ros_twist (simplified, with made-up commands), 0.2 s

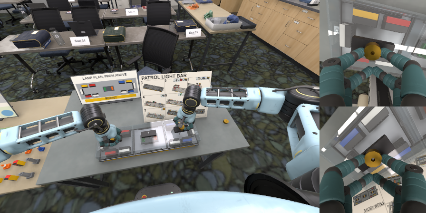R 418 -184 965, 0 0 -100, 62 79 0, 23, tips 19 -19 130, 19 20 131, -19 6 126, -19 -6 126. L 378 184 966, 0 0 -100, 20 -98 0, 22, tips 19 19 131, 19 -20 131, -19 -6 127, -19 6 127. Base. Camera 127 -11 1531, 60 -9 -79, -15 -99 0

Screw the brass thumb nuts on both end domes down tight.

right_twist: {linear: {x: -0.035, y: -0.013, z: 0.000}, angular: {x: 0.01, y: -0.01, z: -2.10}}
right_gripper: {position: 0.008}
right_thumb: {thumb_x: 0.000, thumb_y: 0.000, thumb_z: 0.000}
right_index: {index_x: 0.000, index_y: 0.000, index_z: 0.000}
right_middle: {middle_x: 0.000, middle_y: 0.000, middle_z: 0.000}
right_ring: {ring_x: 0.000, ring_y: 0.000, ring_z: 0.000}
left_twist: {linear: {x: 0.009, y: 0.040, z: -0.005}, angular: {x: 0.00, y: 0.00, z: -2.11}}
left_gripper: {position: 0.007}
left_thumb: {thumb_x: 0.000, thumb_y: 0.000, thumb_z: 0.000}
left_index: {index_x: 0.000, index_y: 0.000, index_z: 0.000}
left_middle: {middle_x: 0.000, middle_y: 0.000, middle_z: 0.000}
left_ring: {ring_x: 0.000, ring_y: 0.000, ring_z: 0.000}
cmd_vel: {linear: {x: 0.000, y: 0.000}, angular: {z: 0.00}}
